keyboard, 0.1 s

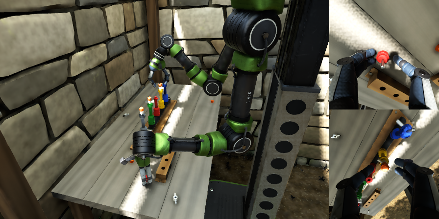R -50 467 1128, 6 100 5, 91 -7 40, 46, tips 0 -32 145, 12 31 146, -12 32 146. L -112 659 611, 0 100 0, -31 0 95, 40, tips 0 29 146, 12 -28 147, -12 -28 147. Base. Camera 1476, -2 50 87, 100 5 0

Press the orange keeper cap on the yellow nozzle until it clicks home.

R> f2 z2
